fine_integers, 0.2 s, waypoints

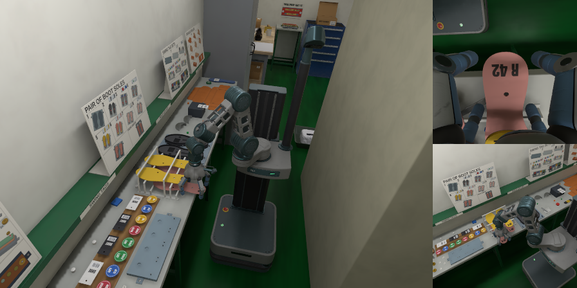R 388 -297 886, 0 0 -100, 68 -74 0, 115, tips 0 -67 158, 67 0 158, 0 67 158, -67 0 158. Base. Camera 1372 -45 1855, -82 -13 -56, -19 98 5
38834,-29718,88591,-29249,-11402,34,11504,0,-6730,15770,6665,0,15776,0,6674,15792,-6690,0,15791,0,0,0

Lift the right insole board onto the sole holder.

38821,-29844,88687,-29289,-11399,41,9492,0,-5630,15770,5565,0,15776,0,5574,15792,-5590,0,15791,-22,0,9
